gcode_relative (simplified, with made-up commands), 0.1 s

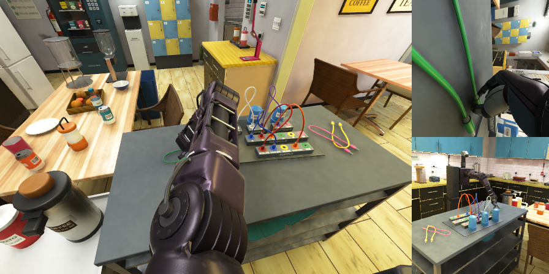R 99 -677 11, -63 -24 -74, 35 -94 0, 7, tips 12 25 105, 13 54 105, 6 36 63, -8 34 56, -18 33 50. Base. Head -86 41. Camera 55 -88 590, 5 -75 -66, -100 -7 0

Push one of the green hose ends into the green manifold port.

G91 G1 X0.0 Y0.0 Z0.0 A0.0 B0.0 C0.0 S1.3
M100 (thumb) 0.0 1.9 0.0
M100 (index) 0.2 -1.9 0.0
